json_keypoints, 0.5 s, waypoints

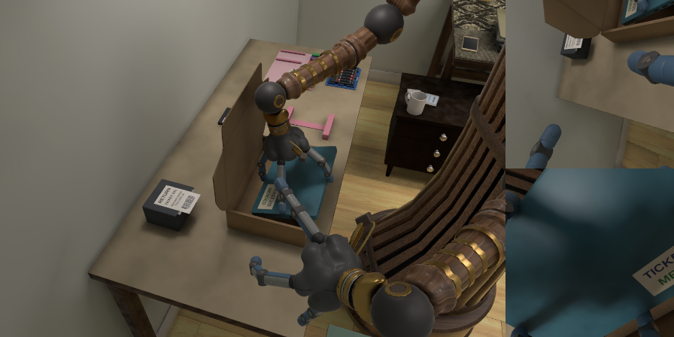R 569 83 893, -28 10 -95, 90 -32 -30, 189, tips 0 -104 180, 137 0 166, 0 105 179, -138 0 165. L 629 477 1098, 47 -71 -53, -87 -47 -14, 115, tips 0 68 179, 140 0 163, 0 -67 179, -146 0 157. Base. Camera 692 925 1776, 0 -71 -71, -100 1 -1
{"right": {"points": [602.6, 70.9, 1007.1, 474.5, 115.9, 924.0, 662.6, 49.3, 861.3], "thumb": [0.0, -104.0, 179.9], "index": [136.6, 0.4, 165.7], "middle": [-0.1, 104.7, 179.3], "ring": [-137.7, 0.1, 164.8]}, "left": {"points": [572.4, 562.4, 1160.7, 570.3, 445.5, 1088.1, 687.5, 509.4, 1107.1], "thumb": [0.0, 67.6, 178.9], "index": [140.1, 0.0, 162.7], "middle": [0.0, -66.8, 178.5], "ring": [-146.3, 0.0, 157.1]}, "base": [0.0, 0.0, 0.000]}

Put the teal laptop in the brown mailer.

{"right": {"points": [615.3, 65.7, 983.8, 485.5, 111.5, 913.8, 653.0, 52.7, 834.7], "thumb": [0.0, -69.8, 183.8], "index": [129.8, 0.0, 170.4], "middle": [-0.1, 49.7, 182.3], "ring": [-129.2, 0.0, 170.7]}, "left": {"points": [571.9, 562.5, 1160.9, 569.8, 445.5, 1088.2, 687.2, 509.5, 1107.5], "thumb": [0.0, 66.8, 178.6], "index": [145.7, 0.0, 157.0], "middle": [0.0, -67.2, 178.6], "ring": [-146.4, 0.0, 157.0]}, "base": [-0.1, 0.0, 0.000]}
